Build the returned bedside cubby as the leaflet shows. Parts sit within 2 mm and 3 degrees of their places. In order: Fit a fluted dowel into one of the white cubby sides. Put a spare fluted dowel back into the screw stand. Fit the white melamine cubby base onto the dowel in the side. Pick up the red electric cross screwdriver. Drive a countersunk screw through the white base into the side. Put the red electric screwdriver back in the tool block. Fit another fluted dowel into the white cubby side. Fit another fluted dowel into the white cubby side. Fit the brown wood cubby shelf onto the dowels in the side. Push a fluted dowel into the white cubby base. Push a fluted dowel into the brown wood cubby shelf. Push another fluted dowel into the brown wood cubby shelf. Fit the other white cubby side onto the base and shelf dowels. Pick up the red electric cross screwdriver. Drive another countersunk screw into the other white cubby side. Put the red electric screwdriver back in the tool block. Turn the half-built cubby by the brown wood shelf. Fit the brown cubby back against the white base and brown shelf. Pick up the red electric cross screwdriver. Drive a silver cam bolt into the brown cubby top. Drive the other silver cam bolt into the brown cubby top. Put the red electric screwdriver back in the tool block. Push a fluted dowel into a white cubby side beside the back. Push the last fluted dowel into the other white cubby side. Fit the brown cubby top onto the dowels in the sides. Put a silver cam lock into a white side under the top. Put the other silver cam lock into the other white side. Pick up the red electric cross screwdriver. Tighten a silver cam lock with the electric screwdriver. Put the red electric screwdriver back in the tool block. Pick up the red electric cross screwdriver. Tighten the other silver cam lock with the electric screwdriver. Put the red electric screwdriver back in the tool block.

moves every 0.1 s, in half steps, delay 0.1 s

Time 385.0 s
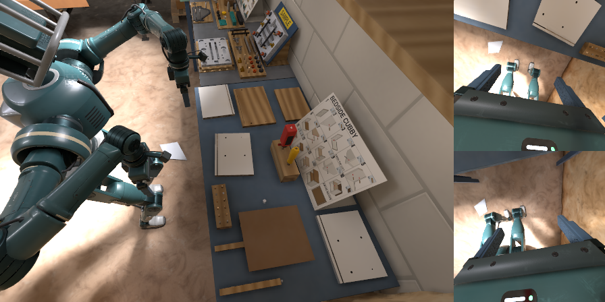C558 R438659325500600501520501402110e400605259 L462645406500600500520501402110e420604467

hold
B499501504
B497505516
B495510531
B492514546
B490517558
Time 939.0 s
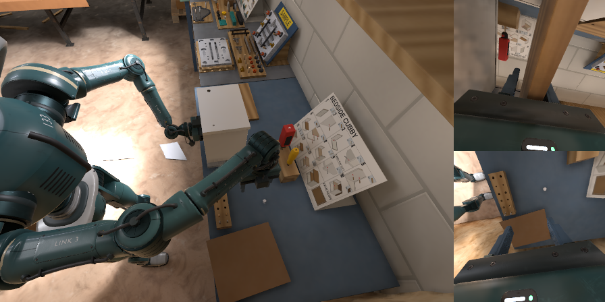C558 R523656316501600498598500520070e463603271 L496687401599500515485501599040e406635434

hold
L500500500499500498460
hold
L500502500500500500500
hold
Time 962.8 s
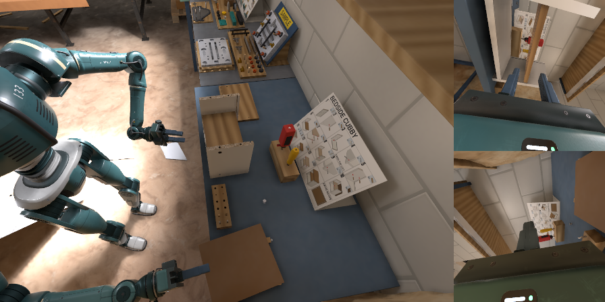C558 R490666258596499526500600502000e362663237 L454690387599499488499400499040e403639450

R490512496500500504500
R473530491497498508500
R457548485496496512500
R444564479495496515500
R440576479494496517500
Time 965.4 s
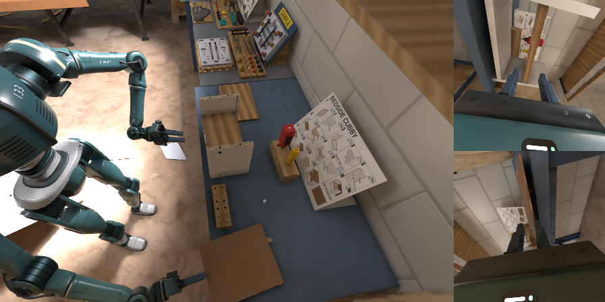C558 R485715255594516530484599497022e367673255 L454690387599499488499400499040e403639449

R526500507501500497500
R522500506502500495500
R513502501503500490500
R504504500503500486478
R499504498505500485500
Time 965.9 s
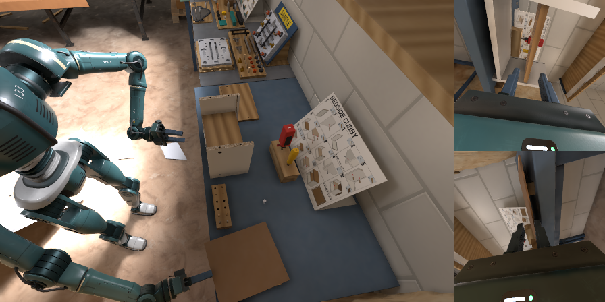C558 R488715256595509530491600499022e376671261 L454690387599499488499400499040e403639450

R497502499505500485500
R494500500504500488500
R488502498503500492500
R474504493
R463504489
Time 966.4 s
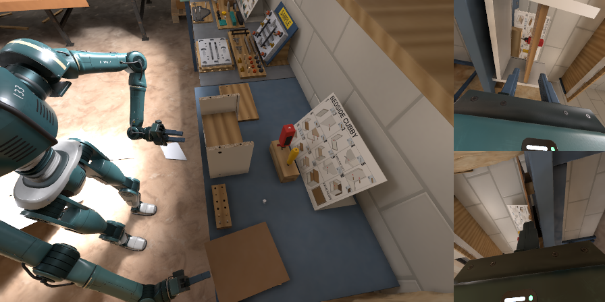C558 R484716255595499530500600502000e379670262 L454690387599499488499400499040e403639450

R459506488
R468502489500500500518
hold
R503500501
R520500507
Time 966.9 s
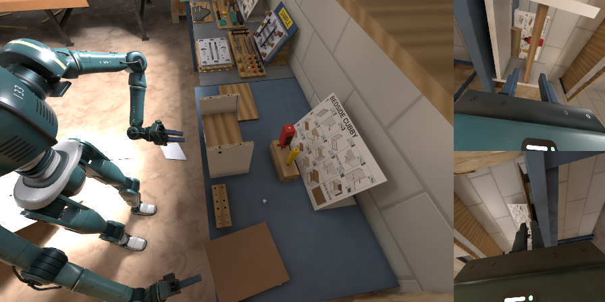C558 R480717254595499530500600502018e370674261 L454690387599499488499400499040e403639450

R532500509
R533500508
R524500507
R512500504
hold
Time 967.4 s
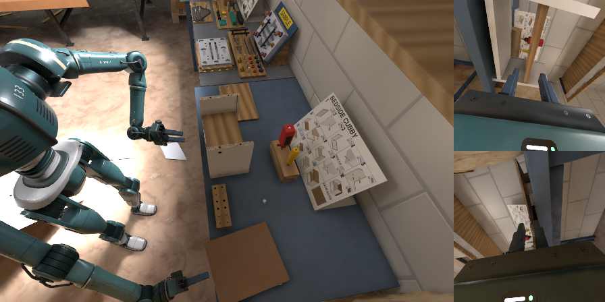C558 R486717256595499531500600502018e382668263 L454690387599499488499400499040e403639450

hold
R503500501500500500482
hold
hold
hold
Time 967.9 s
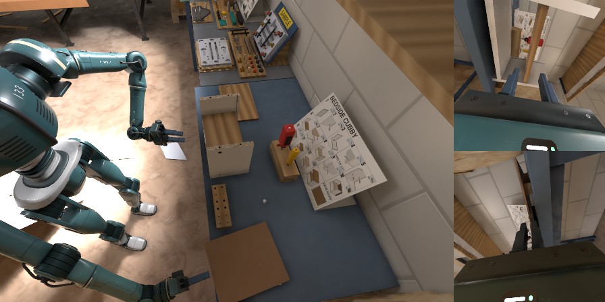C558 R486717256595499530500600502000e383668263 L454690387599499488499400499040e403639450

R499498498
R499492498
R496480500
R491464499
R488452498
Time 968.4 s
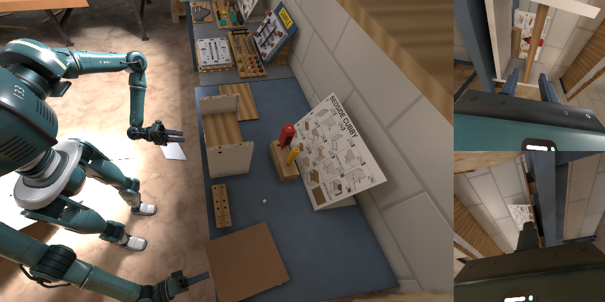C558 R485712255595500531500600502000e374673262 L454690387599499488499400499040e403639450

R488444498
R489446500
R491458499
R493470499
R497484499
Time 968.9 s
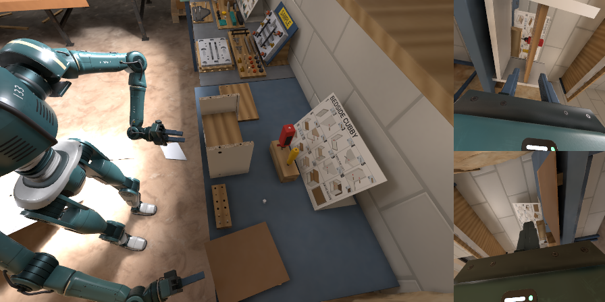C558 R483700255595500531500600502000e362676257 L454690387599499488499400499040e403639450

R499494498
R500498500
hold
hold
R502506499499500503522
R504514500498500505500
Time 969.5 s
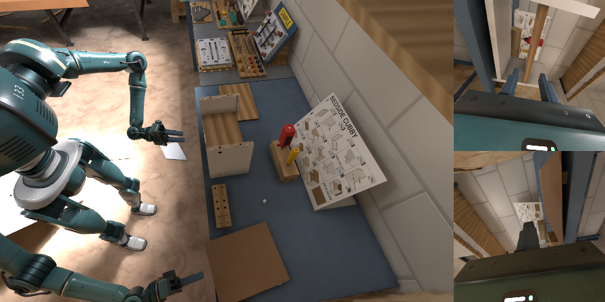C558 R483700255595500531499600501002e362676256 L454690387599499488499400499040e403639450

R507532501494502513500
R510548503493502520500
R509550501495500519500
R511544500497500514500
R512538502
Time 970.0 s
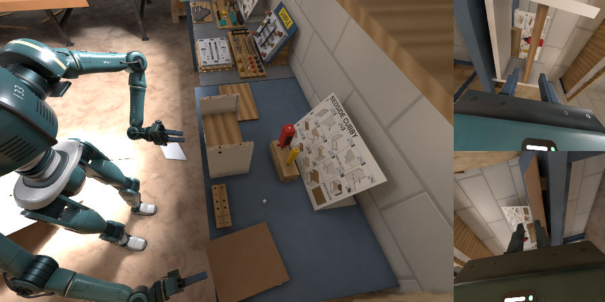C558 R485711255594515530485599497022e366674256 L454690387599499488499400499040e403639450

R510528504499500503500
R505518502
R503510501
hold
hold
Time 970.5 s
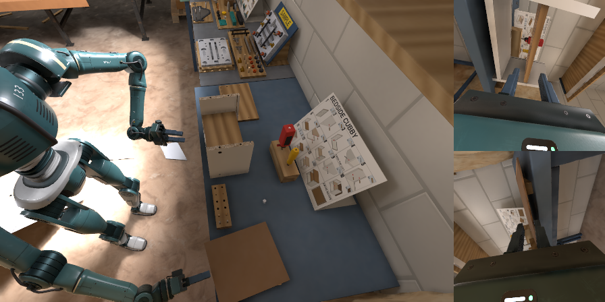C558 R487715256594516530484599497022e371673259 L454690387599499488499400499040e403639450

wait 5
R501500497
hold
hold
hold
R500500500499500498500
R500500500500500496500
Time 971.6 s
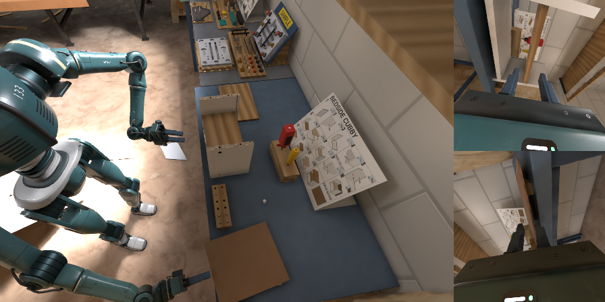C558 R487715255594516530485599497022e371673259 L454690387599499488499400499040e403639450

R500502500503500492500
R501502502504500488500
R505502502504498488500
R512500504503498492500
R517500506501500497500
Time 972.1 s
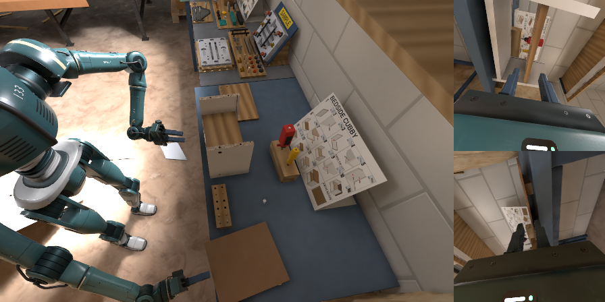C558 R487716256595507531493600499022e378671262 L454690387599499488499400499040e403639450

R519500505
R521500504
R517500506500500500500
R510500504
R504500500
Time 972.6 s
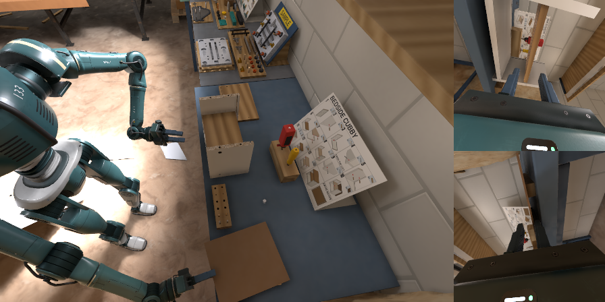C558 R492716258595506530494600500022e387664264 L454690387599499488499400499040e403639450

hold
hold
hold
R500498500e491508499
Re476526499 Le499502503
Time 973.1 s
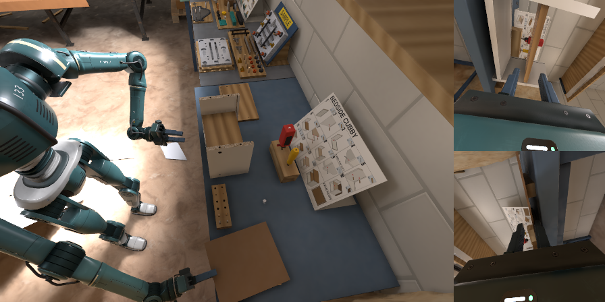C558 R493716258595506530494600500022e387664263 L454690387599499488499400499040e403639450

Re465542499 L500498500e499506507
Re462548496 Le499508509
R500500500e465548493 Le499510509
R501500502e469544493 Le497512510
Re473540491 L500500500e497512510
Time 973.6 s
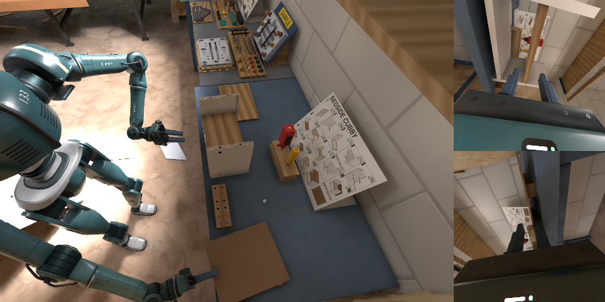C558 R493716258595506530494600500022e378676262 L454690387599499488499400498040e403642452

Re479534491 L500500500e497512510
R500500500e484526493 Le499510507
Re492516497 L500500500
hold
hold
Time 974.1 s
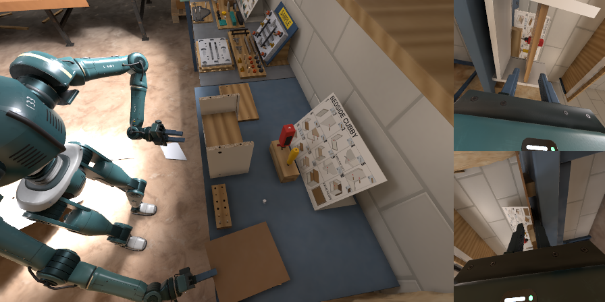C558 R493716257595506531494600499022e375682261 L454690387599499488499400498040e402644453

hold
R499500503501500497478
hold
R498502501502500495500
R498504501502500495500
R500504500502500495500
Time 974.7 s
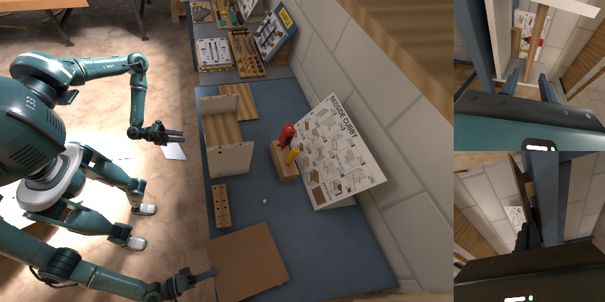C558 R492716258595503530497600501003e376682262 L454690387599499488499400499040e402644453

R500502500501500493500
R500500500502500495500
R498500501
R490498497501500497500
R478500494
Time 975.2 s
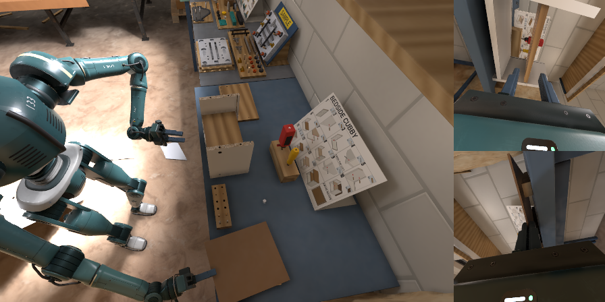C558 R491717257595499530500600502002e377681263 L454690387599499488499400499040e402644453

R466502490
R456502487
R452500487
R454500488
R466500490
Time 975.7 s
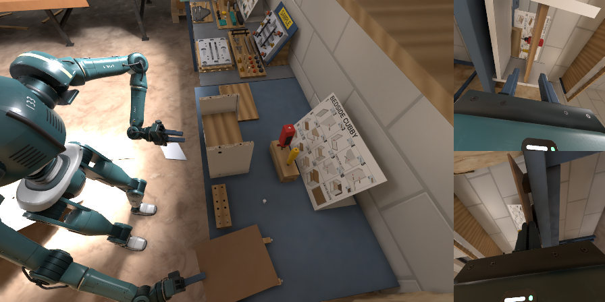C558 R480717254595499530500600502002e364687261 L454690387599499488499400499040e402644453

R478500494
R490500497
hold
hold
hold
hold
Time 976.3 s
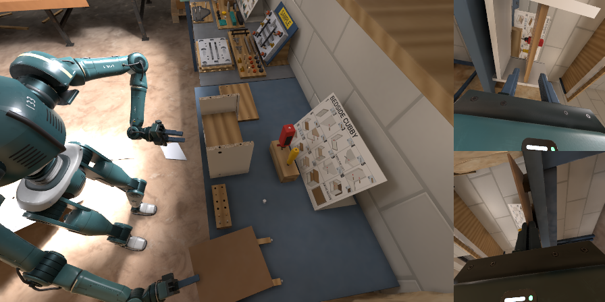C558 R477717253595499530500600502002e361688260 L454690387599499488499400499040e402644453

R500500500502500499516
hold
hold
hold
R500500500
hold
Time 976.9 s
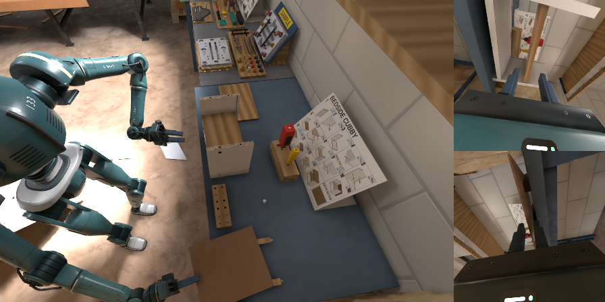C558 R477717253595498530501600503018e361688260 L454690387599499488499400499040e402644453

R503500503
R515502505
R526502507
R534500510
R537500511498500501500
R527500509
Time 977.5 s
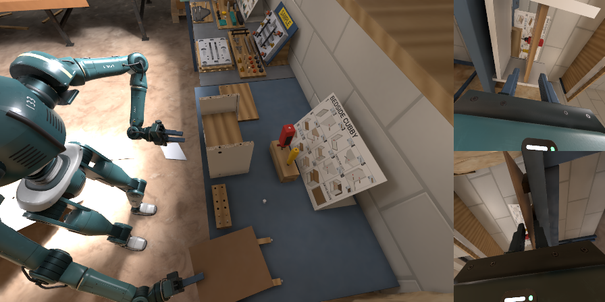C558 R484718255595498530501600503018e369685262 L454690387599499488499400499040e402644453

R515500505
hold
hold
R500500500500500500482
hold
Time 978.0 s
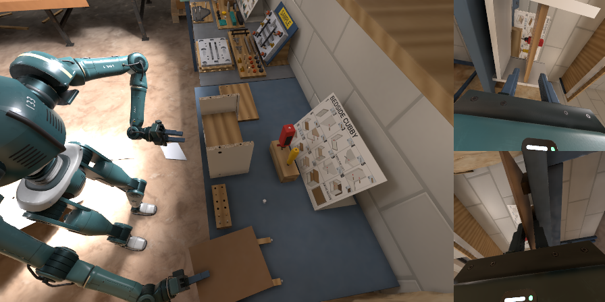C558 R486718256595499530501600502017e371684263 L454690387599499488499400499040e402644453

hold
hold
R500496500
R497486499e487502490
R495474498e476504484
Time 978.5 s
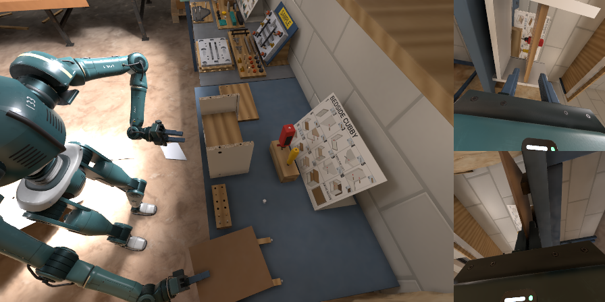C558 R486717256595499530500600502003e370685262 L454690387599499488499400499040e402644453

R492462497e469506482
R490454497501500497500e467506481
R490450497
R490450497
R491456499
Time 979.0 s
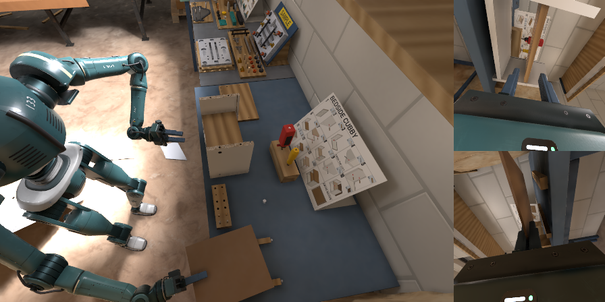C558 R484706255595499530500600502003e361686256 L454690387599499488499400499040e402644453

R491468499
R495480498
hold
hold
hold
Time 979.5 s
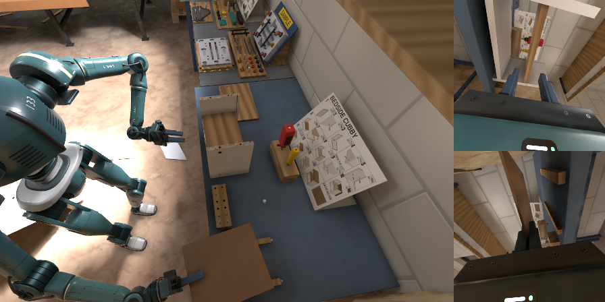C558 R483700255595499530501600502003e359685253 L454690387599499488499400499040e402644453

hold
R500492500
R500482500
R500464500
R500448500
R500444500
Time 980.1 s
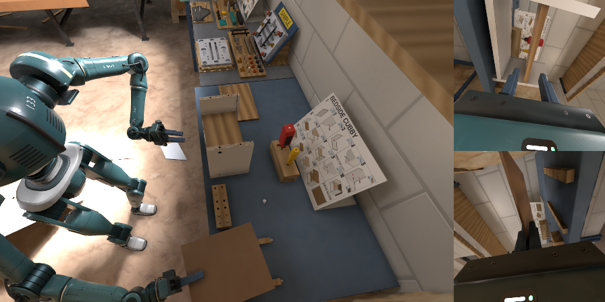C558 R483693255595499530500600502003e357683249 L454690387599499488499400499040e402644453

R498450501501500497500
R498466501
R500484500
R500494500
hold
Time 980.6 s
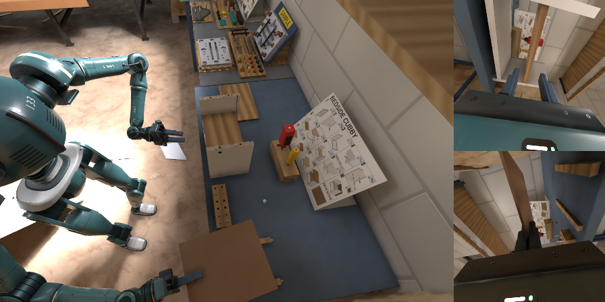C558 R483686255595498530501600503003e356681244 L454690387599499488499400499040e402644453

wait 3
L503500501498500501500
L505498502493498503500
L510498503488496503500
L512498504483496505500e506494498
L516498507477496507500e508488499
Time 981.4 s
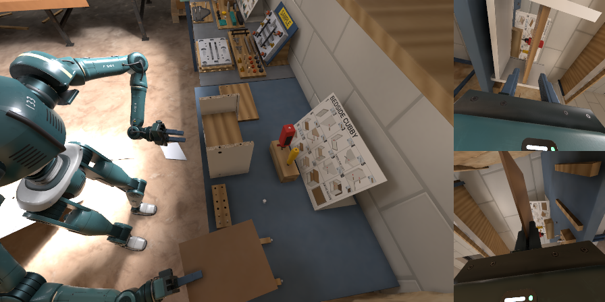C558 R483686255595498530501600503003e356681244 L456690387599501490501400507040e403643453

L520494507473494508500e506486500
L523492508469492508500e506486500
L525492509464492508500e508484499
L527492509459490510500e508484499
L528490510452488510500e508482499
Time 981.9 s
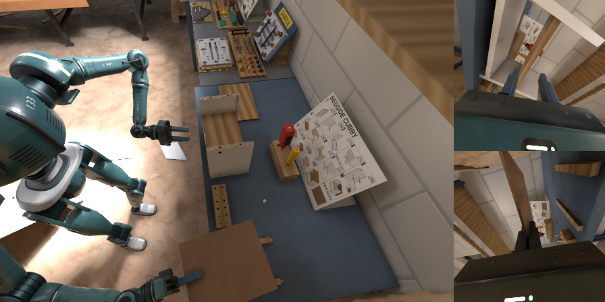C558 R483686255595498530501600503003e356681244 L461688389600506495507406534040e405639453

L529488512448486510500e510478498
L530486512446484511500e510476498
L530484510442484510500e510474498
L530482512435482509500e508474499
L529482512432478508500e508474499
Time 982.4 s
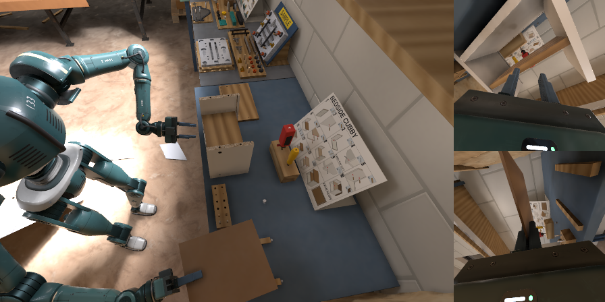C558 R483686255595498530501600503003e356681244 L470684393599516504506442581040e407633453

L528478510430476508500e509472496
L526478507426474508500e508470499
L524476506423472507500e507470497
L522474506422470505500e506464500
L520472503420470504500e504464500
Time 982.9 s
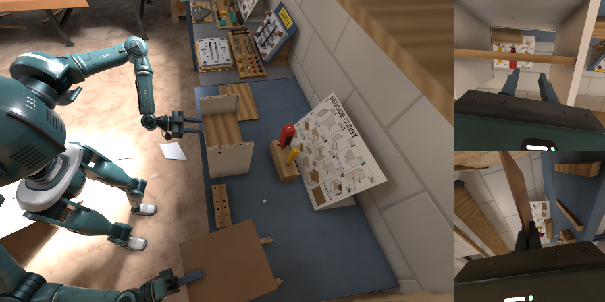C558 R483686255595498530501600503003e356681244 L477678395595529513485507599040e409625452

L518470502418468505500e502468499
L513470499418466505500e504466499
L512468497417462503500e503462497
Re499496492 L508468493419462502500e501466497
L505466491419462502500e500466496
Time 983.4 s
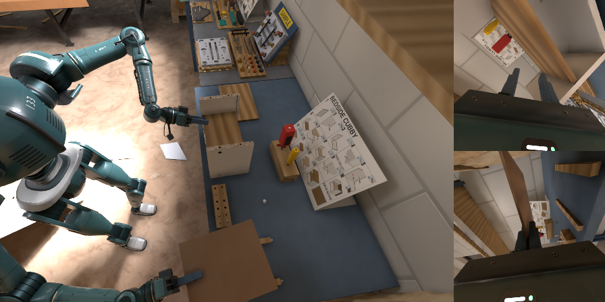C558 R483686255595498530501600503003e356680244 L481670395589542515459566563040e410615452

L502466488422462503500e497466499
L499464487422460505500e496464500
L496464484424460504500e496470500
L495462483428460503500e496470500
L493466481431460504500e494468500
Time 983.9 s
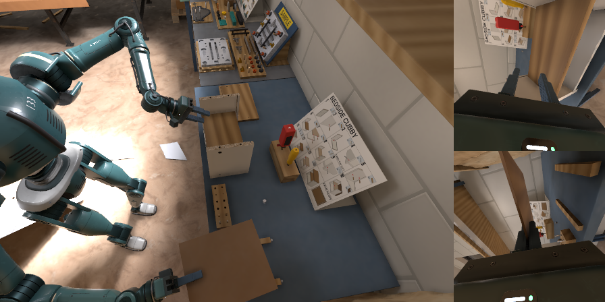C558 R483686255595498530501600503003e356680243 L481661391583555511446583487040e409606452

R500500500 L490466480433462505500e493470499
L488466481438464505500e492474501
L488466481440464507500e492474501
L488468481443466508500e492478501
L487468479449468507500e492478501
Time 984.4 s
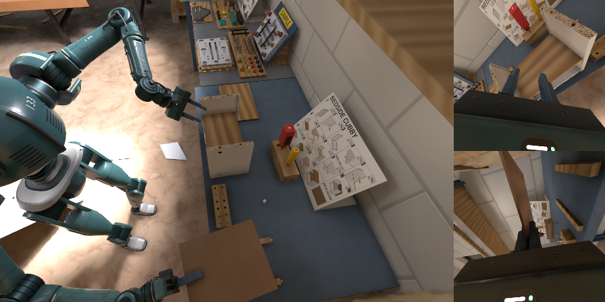C558 R483686255595498530501600503003e356680243 L478651385576565502460550423040e407599452

L486472482454472508500e492482501
L487474484460474507500e492482501
L488476485464476508500e494484500
L490480485468480506500e494486500
L491482488472482505500e494488500
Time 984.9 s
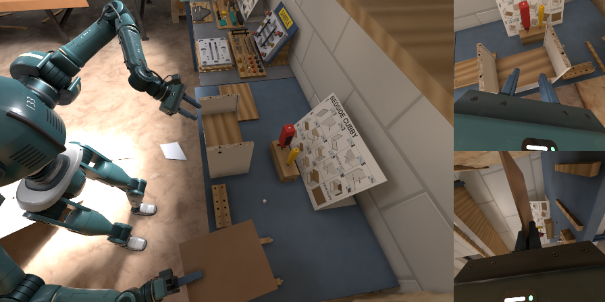C558 R483686255595498530501600503003e356680243 L475644381572569495480515403040e405595452

L492486490478486504500e496490500
L493488492484490504500e497492499
L495492493488492503500e497494499
hold
hold
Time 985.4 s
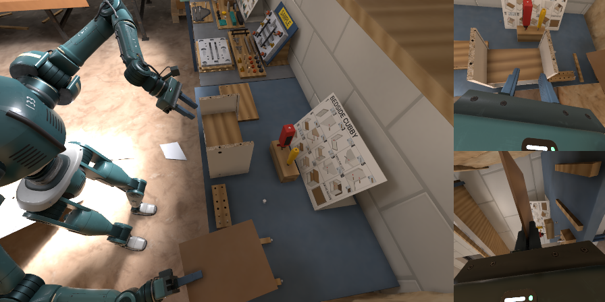C558 R483686255595498530501600503003e356680243 L473641379570570492489500401040e404593452

L500498500
hold
hold
hold
B499502499
B496506497
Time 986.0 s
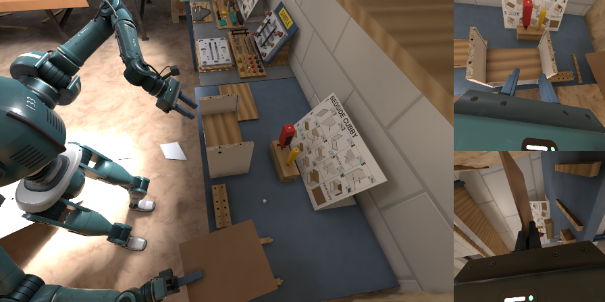C558 R483686255595498530501600503003e356680243 L473641379570571492488500401040e404593452

B493510495
B491514493
B489518491
B487522490
B484526488
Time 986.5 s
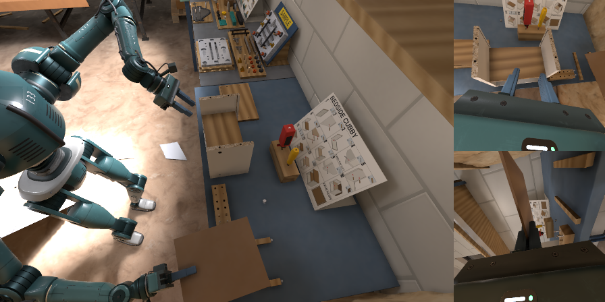C558 R475686260596498527501600503003e349680251 L469641385570571490485500401040e403593459

L499500503 B482529486
B481531485
B480533484
B479536483
B477537482
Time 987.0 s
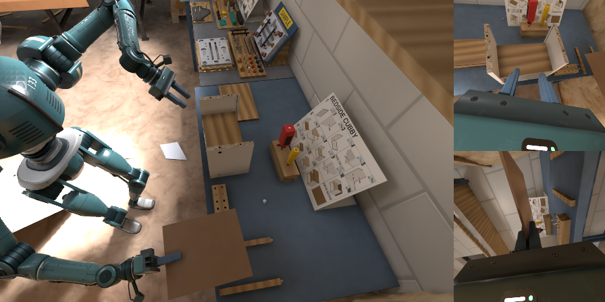C558 R463686270598498522501600503003e335680269 L464641394570571486480500402040e401593473

B477538482
B477538482
B477539482
B477538482
B477537482
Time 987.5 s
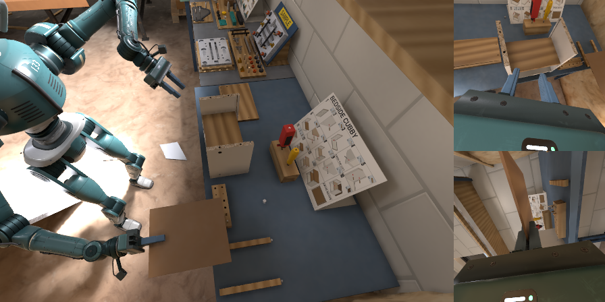C558 R447686284599498515502600502003e320680292 L457641408568570481473500404040e400593491

B478536482
B479534483
B481532485
B482530486
B484526488
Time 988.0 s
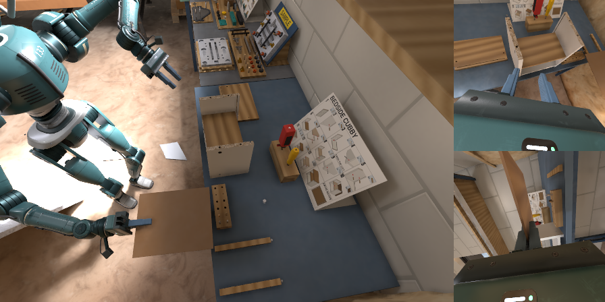C558 R435686296600498509502600502003e309680312 L452641420567570477467500405040e400593506

B486523489
B488519491
B490515492
B493511494
B496507496
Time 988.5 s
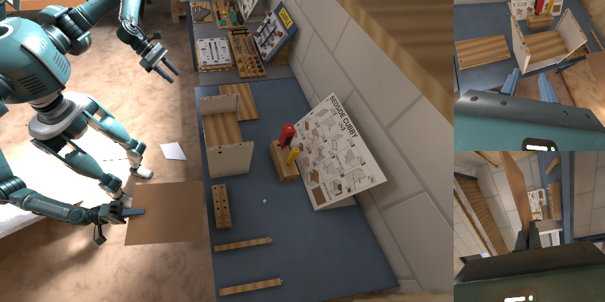C558 R428686303600498506502600502003e303680323 L450641426566570475464500407040e400593514

B498503499
hold
hold
hold
hold
